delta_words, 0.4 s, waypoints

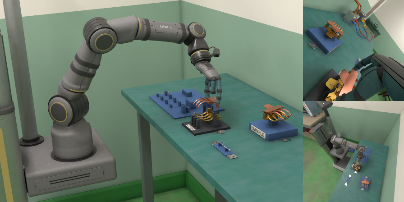R 164 508 1491, 0 100 -9, 33 -8 -94, 44, tips 13 0 105, 12 77 105, 6 38 53. Base. Camera 1399, -2 32 95, 100 5 0

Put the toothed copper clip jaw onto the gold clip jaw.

R down 4 near 3 tipnear 1 close 15t501524499i501476498m500500501 B500500500
